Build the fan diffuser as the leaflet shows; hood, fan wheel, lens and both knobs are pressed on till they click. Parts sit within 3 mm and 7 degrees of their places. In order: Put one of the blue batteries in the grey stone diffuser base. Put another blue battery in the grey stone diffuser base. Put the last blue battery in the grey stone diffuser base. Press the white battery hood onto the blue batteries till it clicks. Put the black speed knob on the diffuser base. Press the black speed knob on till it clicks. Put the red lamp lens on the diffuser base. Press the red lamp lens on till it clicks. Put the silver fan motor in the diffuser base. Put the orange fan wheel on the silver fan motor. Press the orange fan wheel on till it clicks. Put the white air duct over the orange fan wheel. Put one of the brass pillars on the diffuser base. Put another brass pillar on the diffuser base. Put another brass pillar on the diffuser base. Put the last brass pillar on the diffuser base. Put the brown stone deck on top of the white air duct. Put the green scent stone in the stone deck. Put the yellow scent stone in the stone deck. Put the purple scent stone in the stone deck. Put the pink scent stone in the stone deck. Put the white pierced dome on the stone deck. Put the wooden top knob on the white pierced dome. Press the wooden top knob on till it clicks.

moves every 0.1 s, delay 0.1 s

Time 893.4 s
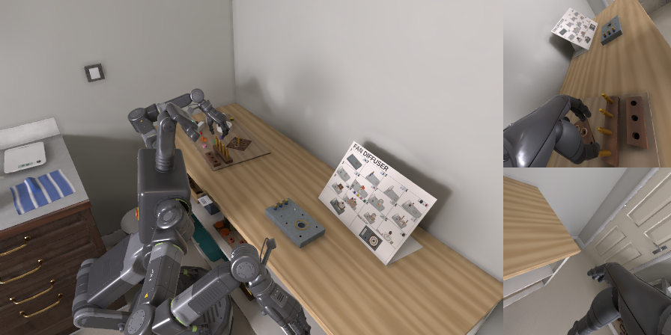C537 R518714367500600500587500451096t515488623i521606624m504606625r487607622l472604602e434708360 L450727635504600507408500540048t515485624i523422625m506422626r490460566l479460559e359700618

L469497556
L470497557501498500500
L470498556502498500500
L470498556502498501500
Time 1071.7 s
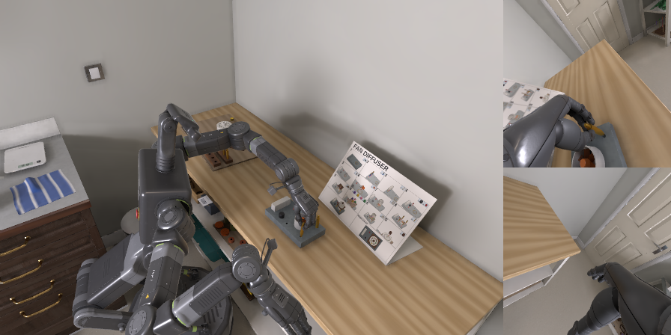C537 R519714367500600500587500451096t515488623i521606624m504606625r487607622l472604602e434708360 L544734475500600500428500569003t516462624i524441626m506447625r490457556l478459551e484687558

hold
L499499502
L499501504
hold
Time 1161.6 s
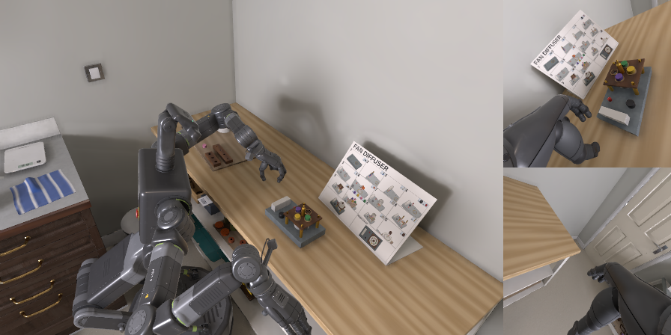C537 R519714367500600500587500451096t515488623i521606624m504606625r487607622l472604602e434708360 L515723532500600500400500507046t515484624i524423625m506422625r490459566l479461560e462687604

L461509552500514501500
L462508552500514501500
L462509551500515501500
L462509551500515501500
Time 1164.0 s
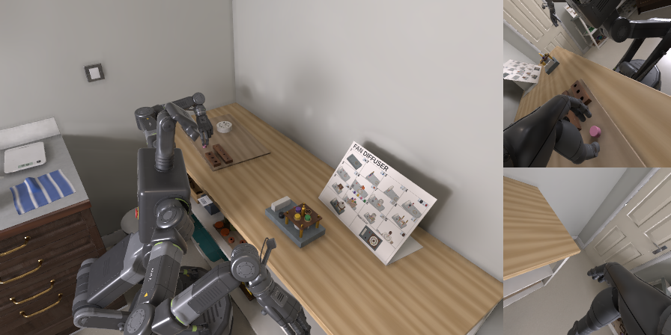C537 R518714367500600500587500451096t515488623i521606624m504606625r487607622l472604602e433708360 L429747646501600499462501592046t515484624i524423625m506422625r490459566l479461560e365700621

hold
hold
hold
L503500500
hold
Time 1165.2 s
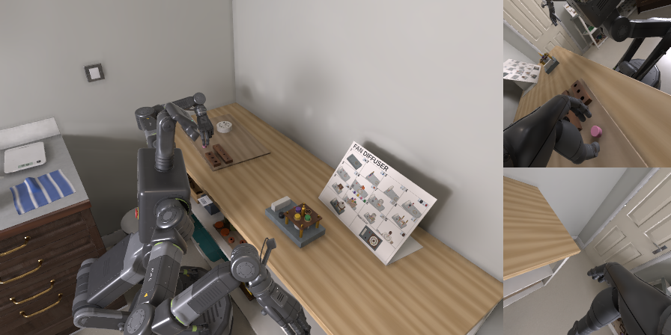C537 R518714367500600500587500451096t515488623i521606624m504606625r487607622l472604602e433708360 L430747646500600500462500592046t515484624i524423625m506422625r490459566l479461560e366700621

L501506500t500495500i500504500m500505500
L501513500
L501514500t500495500i500504500m500505500
L501511500t500496500i500504500m500505500
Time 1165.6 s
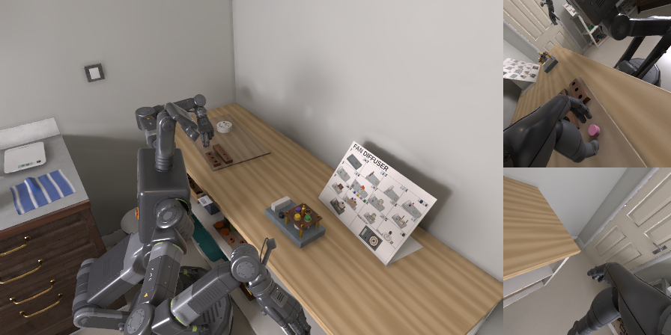C537 R518714367500600500587500451096t515488623i521606624m504606625r487607622l472604602e433708360 L430751645500600500462500592039t515480624i524426625m506427625r490459566l479461560e366699622

Lt500496500i500504500m500505500
L500501500t500496500i500504500m500505500
Lt500496500i500504500m500505500
Lt500496500i500504500m500505500
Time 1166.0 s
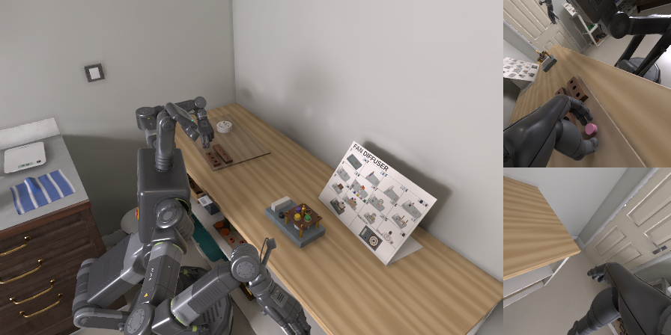C537 R518714367500600500587500451096t515488623i521606624m504606625r487607622l472604602e433708360 L430753646500600500462500592029t515476624i524431625m506432625r490459566l479461560e366699622

Lt500496500i500504500m500505500
Lt500496500i500504500m500505500
Lt500496500i500504500m500505500
Lt500496500i500504500m500505500
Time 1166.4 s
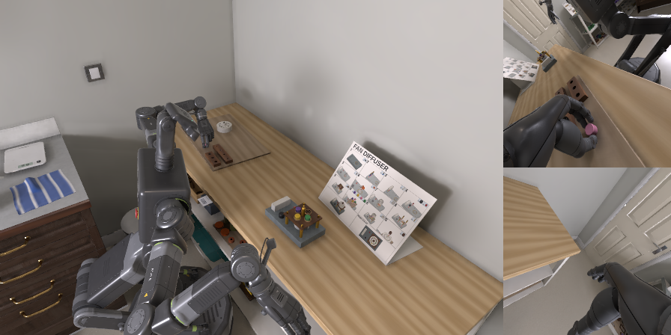C537 R518714367500600500587500451096t515488623i521606624m504606625r487607622l472604602e433708360 L430753646500600500462500592019t515471624i524436625m506438625r490459566l479461560e366699622

L501500500t500501500i500504500m501500500
Lt500501500i500504501m500499500
L501499500t500497499i499500500m500502499
L501498500t501491498i499501499m500505499r500500499l500500499
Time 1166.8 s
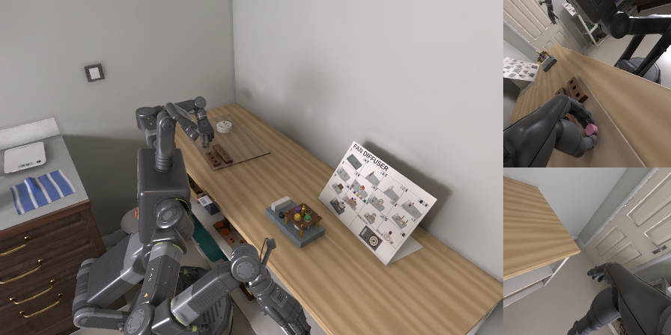C537 R518714367500600500587500451096t515488623i521606624m504606625r487607622l472604602e433708360 L430753645500600500462500592018t515472625i524439626m506439626r490459566l479461560e366699622

L501495500t501488497i499502498m500506498r500500497l500500497
L501490499t501490498i500503499l501500497
L505478494t500491498i500504499r500500497
L512469486500499501500r500500497l501499497
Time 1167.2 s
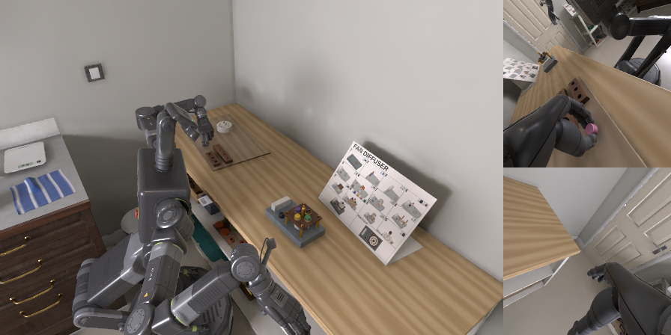C537 R518713367500600500587500451096t515488623i521606624m504606625r487607622l472604602e433708360 L430750645500600500462500592015t516469624i524438625m507440626r490460563l479461557e366699621

L524474471500498501500
L535484457500497501500r500500497
L540489450499496500500r500500497l500500498
L541490450499496500500t500489497i499504498m499506497l500500498
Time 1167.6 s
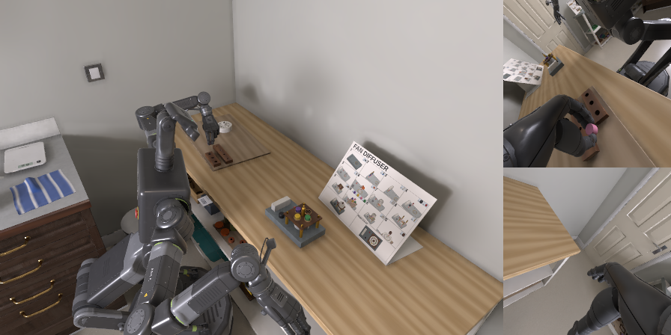C537 R518714367500600500587500451096t515488623i521606624m504606625r487607622l472604602e433708360 L441740631499600500459499591015t515470624i524439625m507440626r491460560l479460554e367699622

L541491451499496500500t501488497i499505498m499507497r499499497l500500498
L541491450499496500500l500499498
L541490450499495500500
L540490450499495501500r500499499l500499499
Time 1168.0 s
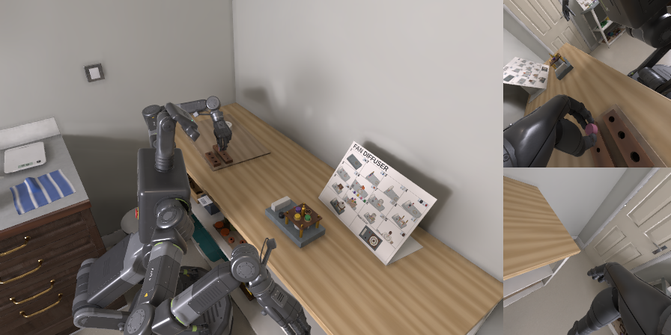C537 R518714367500600500587500451096t515488623i521606624m504606625r487607622l472604602e433708360 L458736610498600500453500588014t515469624i524439625m506441625r490459557l479460552e374699625

L540490451499496500500
L541490450499496500500
L541490449499496500500t500489497m500505498r500498499l500499500e550499507
L541490450499496500500
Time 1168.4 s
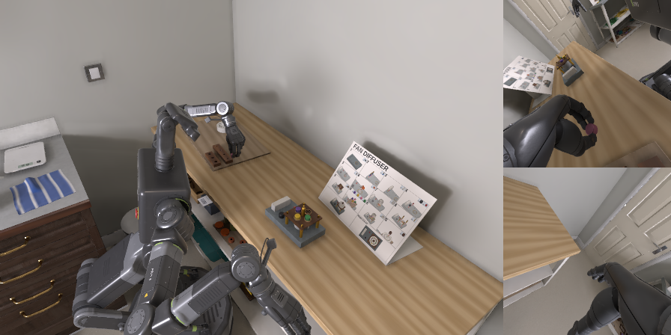C537 R518714367500600500587500451096t515488623i521606624m504606625r487607622l472604602e433708360 L475732589497600499448500585014t515469624i524439625m506441625r490458556l478459551e392700630

L540490451499496500500
L540490451499496500500
L540490451499496500500e558492490
L539490451499495500500e557489485
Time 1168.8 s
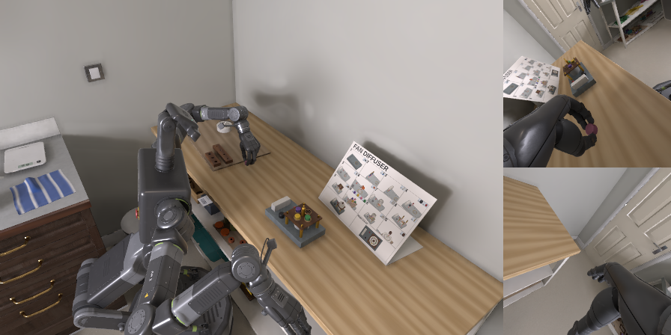C537 R519714367500600500587500451096t515488623i521606624m504606625r487607622l472604602e433708360 L493728568497600498444500583014t515469624i524439625m506441625r490457556l478458551e416699630

L539490451499495500500e556487480
L539490451500496500500
L539490451500496500500
L540490451499496500500
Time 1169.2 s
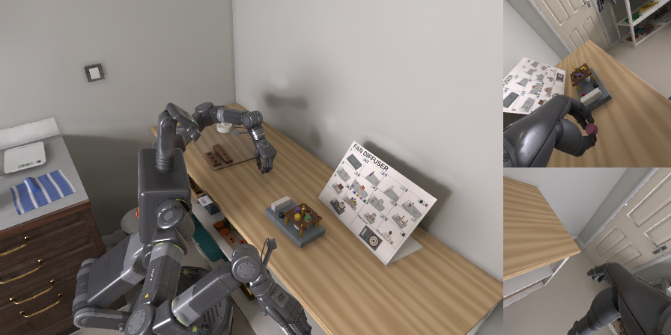C537 R519714367500600500587500451096t515488623i521606624m504606625r487607622l472604602e434708360 L510724547495600497439499579014t515469624i524439625m506441625r490457556l478458551e440694621

L540489451499496500500e547487462
L540490451499496500500e544487458
L539490452500495499500e540487455
L539490452500495500500e537488450
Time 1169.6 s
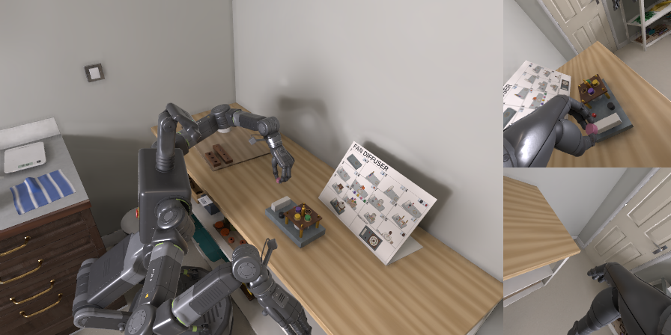C537 R519714367500600500587500451096t515488623i521606624m504606625r487607622l472604602e434708360 L527720525495600496434500575014t515469624i524439625m506441625r490457556l478458551e462689605

L539488452499496500500e533490447
L539490453499496499500e529491444
L537495456499496499500e524494444
L533500461499496500500
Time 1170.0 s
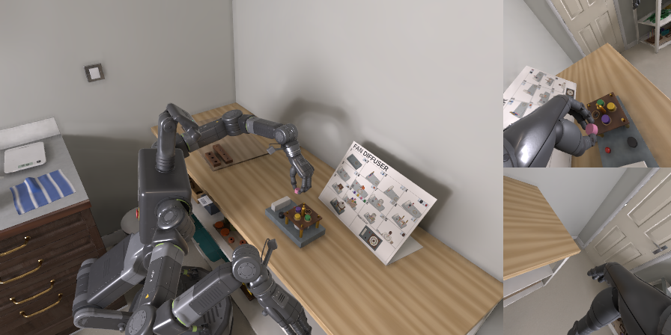C537 R519714367500600500587500451096t515488623i521606624m504606625r487607622l472604602e434708360 L544716504494600495430499571014t515469624i524439625m506441625r490457556l478458551e476685583

L522515474498497501500
L512529489498499501500
L505533500497500501500
L501527502497500501500
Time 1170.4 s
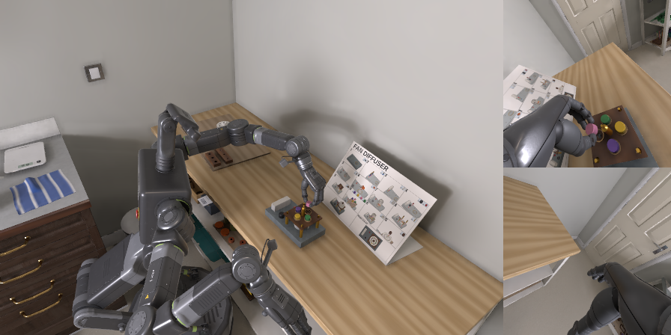C537 R519714367500600500587500451096t515488623i521606624m504606625r487607622l472604602e434708360 L552725494492599493428499569014t515469624i524439625m506441625r490457556l478458551e482688568

L499516502
L499505501
hold
hold
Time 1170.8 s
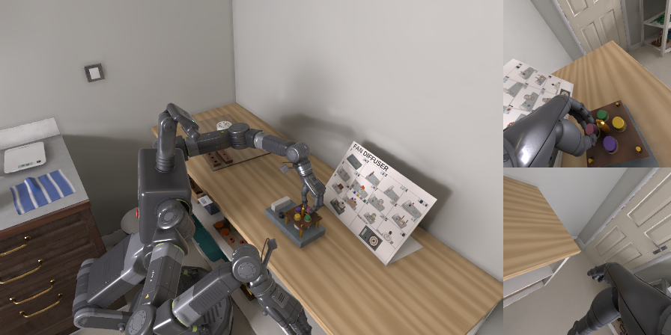C537 R519714367500600500587500451096t515488623i521606624m504606625r487607622l472604602e434708360 L553730494491599490428500569014t515469624i524439625m506441625r490457556l478458551e483693569

hold
hold
L498498501
L496498502
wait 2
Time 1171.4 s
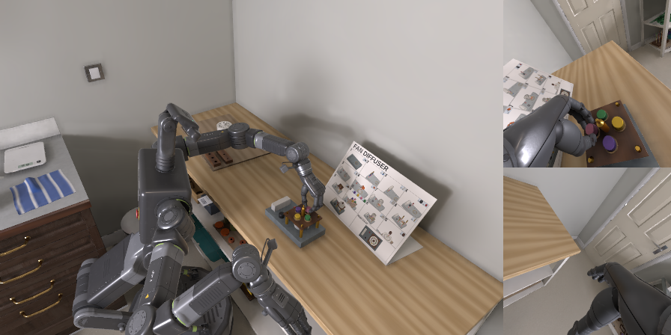C537 R519714367500600500587500451096t515488623i521606624m504606625r487607622l472604602e434708360 L552730494491599490428500569014t515469624i524439625m506441625r490457556l478458551e482693569

hold
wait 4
L499501500502500500500
L500503500503500499500
L500503500
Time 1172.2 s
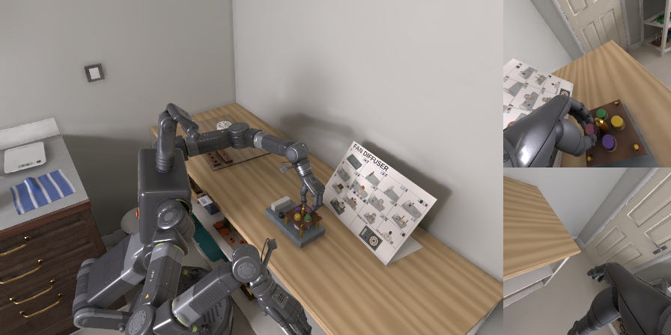C537 R519714367500600500587500451096t515488623i521606624m504606625r487607622l472604602e434708360 L552731495491599491428500569014t515469624i524439625m506441625r490457556l478458551e483693569

L499503501
L499502502
L500500503501500499500
L499500502504500496500
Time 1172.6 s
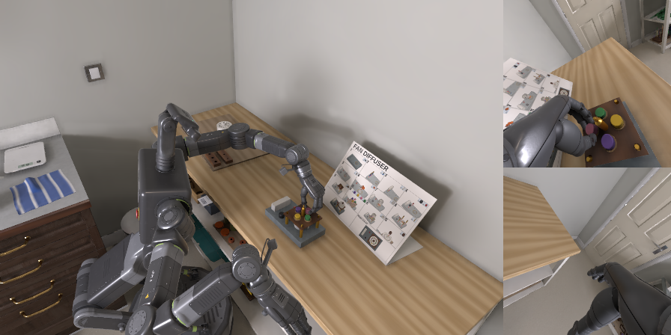C537 R519714367500600500587500451096t515488623i521606624m504606625r487607622l472604602e434708360 L552732495492599493428499569014t515469624i524439625m506441625r490457556l478458551e483693569

L498500499506500493500e499489499
L497500498506500494500
L497500498505500495500
L497500499
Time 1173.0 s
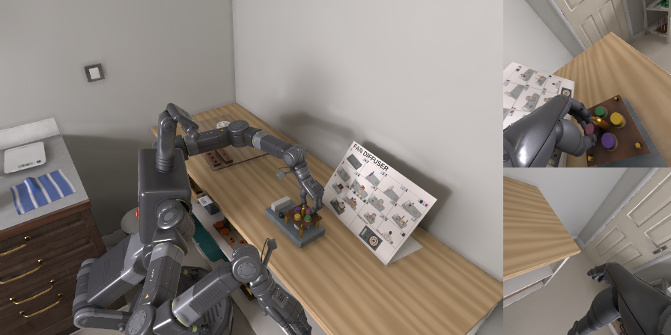C537 R519714367500600500587500451096t515488623i521606624m504606625r487607622l472604602e434708360 L552733495499600500428499569014t515469624i524439625m506441625r490457556l478458551e482690569

hold
hold
hold
L499498501t501494498i499503499m500503499
Lt500499500i500501500m500501500
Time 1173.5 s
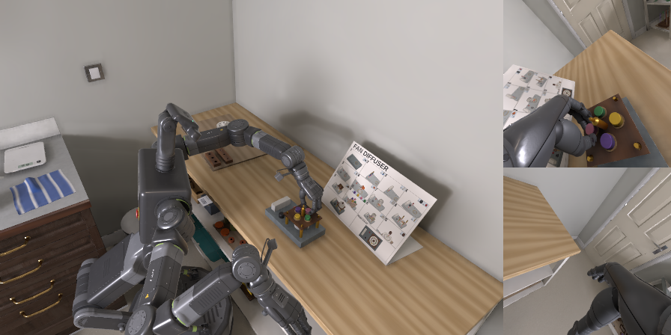C537 R519714367500600500587500451096t515488623i521606624m504606625r487607622l472604602e434708360 L552733494501600503428499569014t515469624i524439625m506441625r490457556l478458551e482689569

Lt500501500i500499500m500499500
Lt500501500i500498500m500498500
Lt500502500i500497500m500497500
Lt500502500i500497500m500497500
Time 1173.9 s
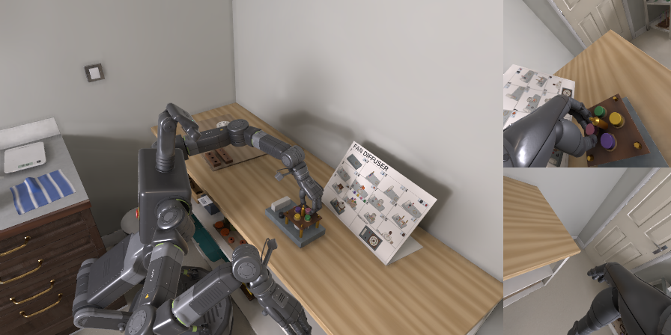C537 R519714367500600500587500451096t515488623i521606624m504606625r487607622l472604602e434708360 L552733495501600503428499569017t515471625i524437625m506440625r490457556l478458551e482689569

L499497500t500507500i500492500m500490500r500501502l500501501
L499494500t500512500i500487500m500485500r500502506l501502505
L499490501499500501500t500513500i500487500m500485500r500502504l500501504
L498484502497500501500r500503504l501502504
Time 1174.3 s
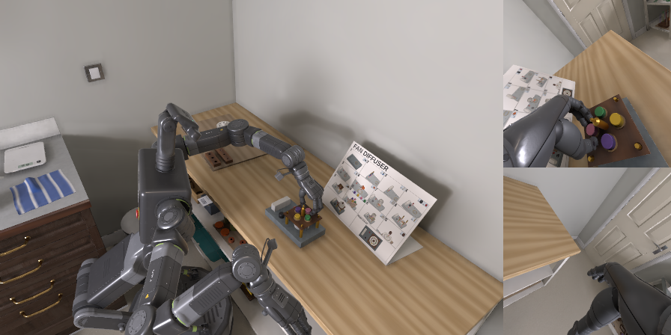C537 R519714367500600500587500451096t515488623i521606624m504606625r487607622l472604602e434708360 L552732494501600503428499569032t515477625i524429625m506430625r490458558l478459553e482689569

L498471503498500501500t500504500r500502504l501502503
L496462507
L488468522500497500500l500500502e491481518
L479483542500493500500r500500502e483487542
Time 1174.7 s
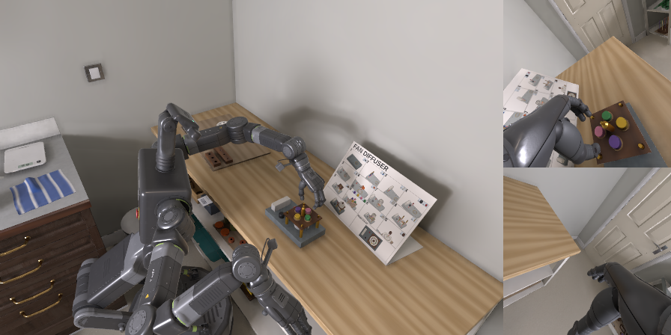C537 R519714367500600500587500451096t515488623i521606624m504606625r487607622l472604602e434708360 L552721496500600500428500569050t515486625i524421625m506421625r490461563l479462558e481685569

L473495556500491500500l500500501e476493555
L471502559500491500500r500499501l500500501e472499555
L471505560500491501500r500499501e468502553
L470505559500492501500e465503549
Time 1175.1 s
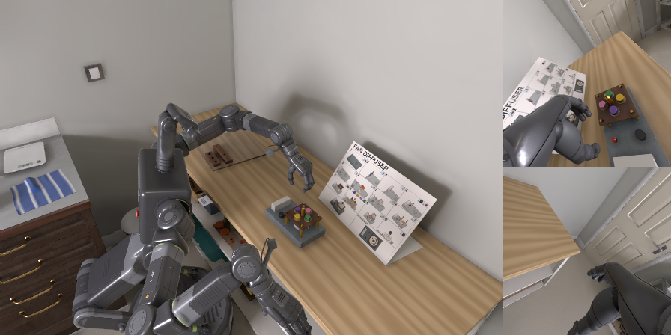C537 R519714367500600500587500451096t515488623i521606624m504606625r487607622l472604602e434708360 L542718516501600500420500560050t515486625i524421625m506421625r490461565l479462559e472681590

L470505560500492501500e460503547
L471506559500491500500
L471506561500491500500
L471506559500492501500
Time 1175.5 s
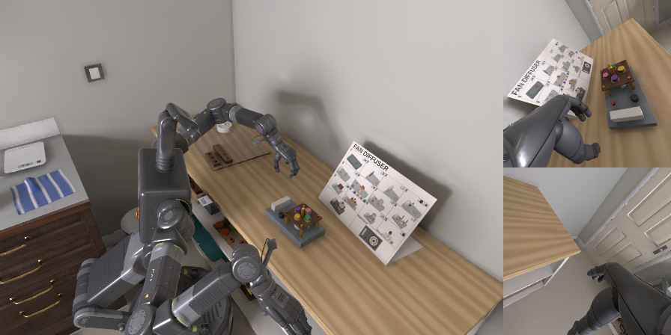C537 R519714367500600500587500451096t515488623i521606624m504606625r487607622l472604602e433708360 L529720541501600500413501550050t515486625i524421625m506421625r490460566l478461559e455683610

L471505559500491501500
L471505560501491501500e449508527
L471505560501491500500e449508522
L471505560500491500500e448509518
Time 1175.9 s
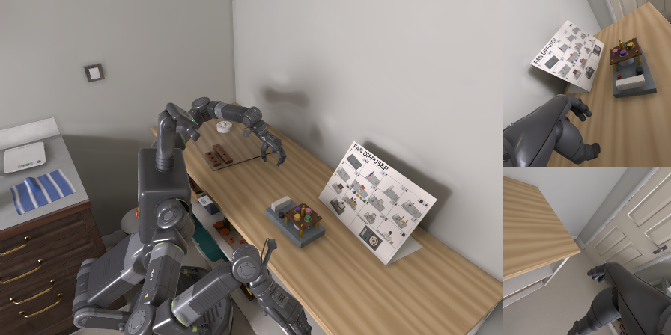C537 R519714367500600500587500451096t515488623i521606624m504606625r487607622l472604602e433708360 L517723566500600500407500538050t515486625i524421625m506421625r490460566l478461559e434688624

L471506559500492501500
L471504559500492501500
L471506560500491501500
L472505559500491500500
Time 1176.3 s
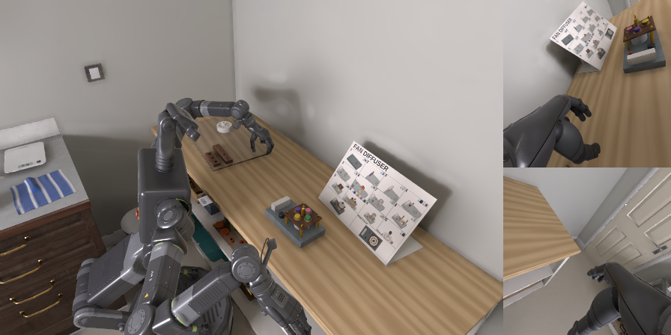C537 R519714367500600500587500451096t515488623i521606624m504606625r487607622l472604602e433708360 L505726591500600500403500526050t515486625i524421625m506421625r490460566l478461559e412693630

L472505560501491500500
L471505560501491500500
L472506559500491500500
L472506559500491500500
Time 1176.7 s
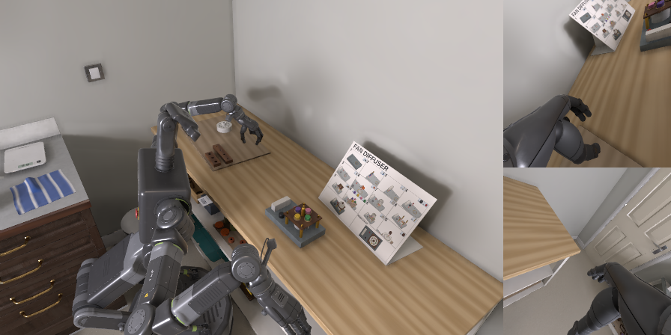C537 R518714367500600500587500451096t515488623i521606624m504606625r487607622l472604602e433708360 L493728616500600500401500513050t515486625i524421625m506421625r490460566l478461559e394698630

L472505558500492500500
L472505559500492501500
L472506559500491501500
L473506559501491500500
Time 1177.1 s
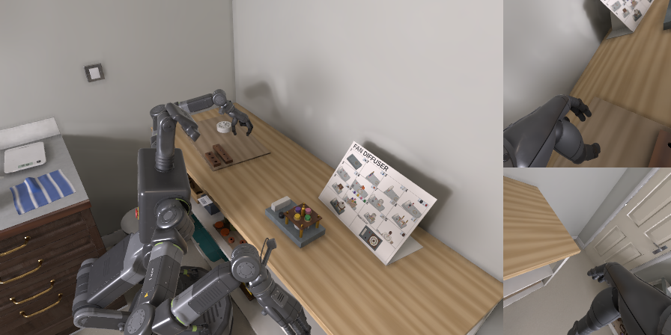C537 R518714367500600500587500451096t515488623i521606624m504606625r487607622l472604602e433708360 L480730641500600499400500501050t515486625i524421625m506421625r490460566l478461559e383700628

L473505558501491500500
L472505559501491500500
L473505558500491500500
L473506558500491500500
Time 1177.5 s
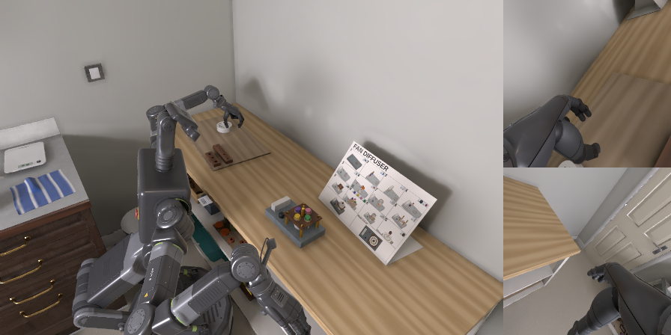C537 R518714367500600500587500451096t515488623i521606624m504606625r487607622l472604602e433708360 L468733666500600500401500487050t515486625i524421625m506421625r490460566l478461559e379701627

L473506559501491501500
L475506554501492501500
L482510539501494500500
L489513523501496500500
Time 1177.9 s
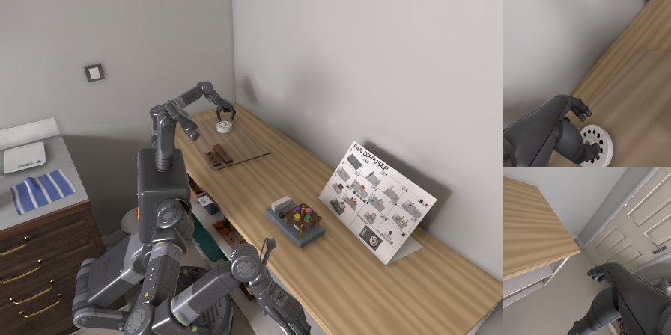C537 R518713367500600500587500451096t515488623i521606624m504606625r487607622l472604602e433708360 L456736690500600499403500475050t515486625i524421625m506421625r490460566l478461559e384700628

L496509510
hold
L501499499
hold
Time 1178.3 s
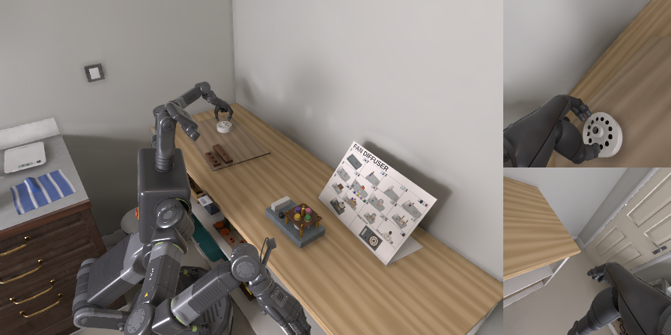C537 R518713367500600500587500451096t515488623i521606624m504606625r487607622l472604602e433708360 L453740696500600500404500472050t515486625i524421625m506421625r490460566l478461559e387700629

hold
hold
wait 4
L502500498
hold
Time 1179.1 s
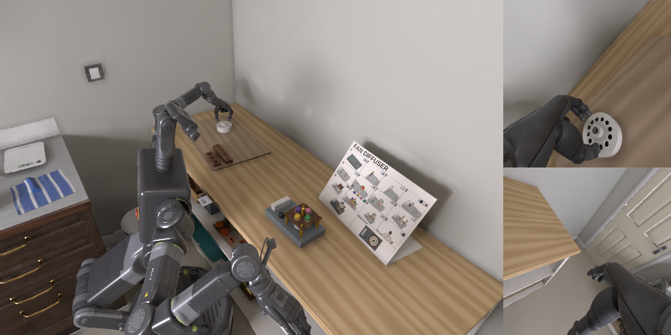C537 R518714367500600500587500451096t515488623i521606624m504606625r487607622l472604602e433708360 L453740696500600500404500472050t515486625i524421625m506421625r490460566l478461559e386700629

hold
hold
L501507499t500496500i499504500m501504500
L501514498t500495500i499505500m501505500
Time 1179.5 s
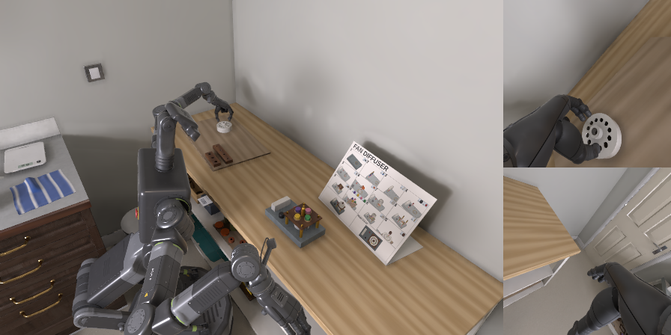C537 R518714367500600500587500451096t515488623i521606624m504606625r487607622l472604602e433708360 L454740695500600500404500472050t515486625i524421625m506421625r490460566l478461559e386700629

L501515499t500495500
L501511499t500495500i500504500m500505500
Lt500495500i500504500m500505500
Li500504500m500505500
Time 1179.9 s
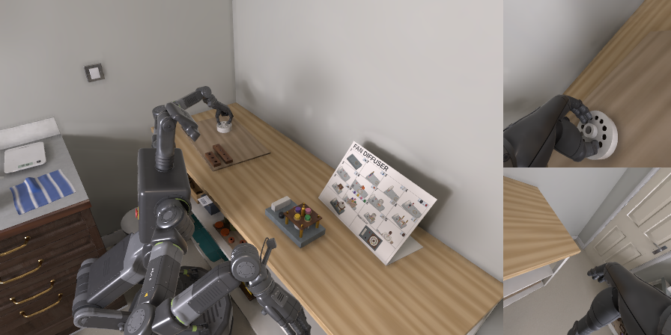C537 R518713367500600500587500451096t515488623i521606624m504606625r487607622l472604602e433708360 L454746695500600500404500472038t515480625i523427625m507427625r490460566l478461559e385701629

Lt500495500i500504500m500505500
Lt500495499i500504500m500505500
Lt500495499i500504500m500505500
Lt500495500i500504500m500505500
